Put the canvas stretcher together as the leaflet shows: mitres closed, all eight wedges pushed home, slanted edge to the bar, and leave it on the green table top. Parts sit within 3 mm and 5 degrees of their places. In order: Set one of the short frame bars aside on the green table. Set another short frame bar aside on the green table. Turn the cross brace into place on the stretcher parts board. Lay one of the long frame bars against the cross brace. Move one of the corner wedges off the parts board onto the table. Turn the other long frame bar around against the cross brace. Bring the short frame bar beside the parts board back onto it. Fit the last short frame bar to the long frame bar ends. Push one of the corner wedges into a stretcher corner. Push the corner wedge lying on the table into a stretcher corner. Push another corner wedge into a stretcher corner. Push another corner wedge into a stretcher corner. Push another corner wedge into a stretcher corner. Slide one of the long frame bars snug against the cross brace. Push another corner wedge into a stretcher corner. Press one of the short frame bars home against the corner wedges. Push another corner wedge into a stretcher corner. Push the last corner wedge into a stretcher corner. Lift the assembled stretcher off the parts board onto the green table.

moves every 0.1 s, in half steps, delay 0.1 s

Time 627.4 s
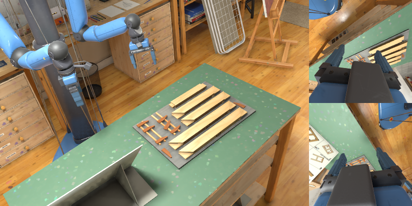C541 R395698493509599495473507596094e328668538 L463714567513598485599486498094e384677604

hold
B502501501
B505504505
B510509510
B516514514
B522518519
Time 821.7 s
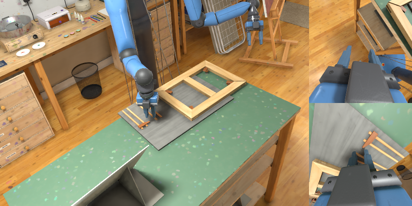C541 R464746505501600501403501526024e442705579 L621738627499579438400500502055e543707664

R427522456500592502500
R457516472498554502500
R487506492498516500500
R502500500500502500500
hold
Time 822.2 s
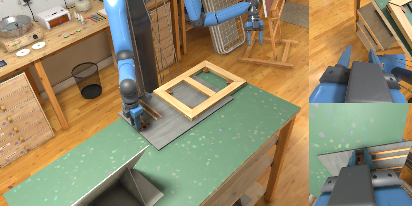C541 R449750495501600500438500579024e439704574 L621738627499579438400500502055e543707664

hold
hold
hold
R500510500
R500520500
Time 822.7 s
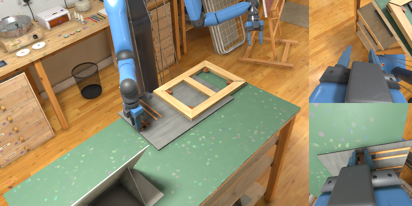C541 R449750495500600500438500579024e439704574 L621738627499579438400500502055e543707664

R500522500
R500518500
R500510502
hold
hold
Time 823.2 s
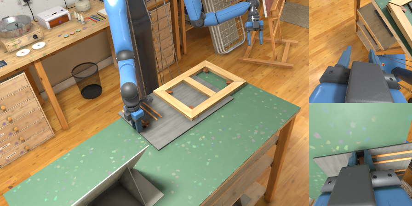C541 R449755496500600501438500579024e439704574 L621738627499579438400500502055e543707664

hold
R500500500500500500497
R498500500500500500496
hold
hold
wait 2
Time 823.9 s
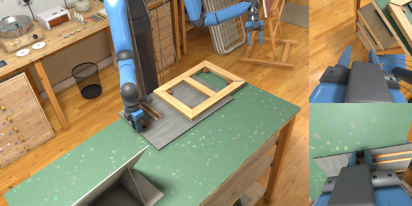C541 R449755496500600500438500579023e439704574 L621738627499579438400500502055e543707664

R502498500500500500497
hold
R500500500
hold
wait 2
R509474505500486500491
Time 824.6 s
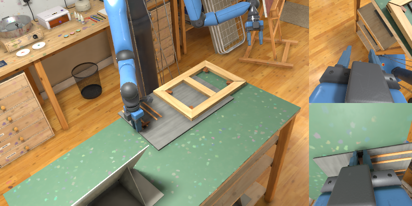C541 R449755496500600500438500579018e439704574 L621738627499579438400500502055e543707664

R525452511500468500491
R549464525500438500491
R572488538500410500500
R579498543500398498500
R581498541500398498500
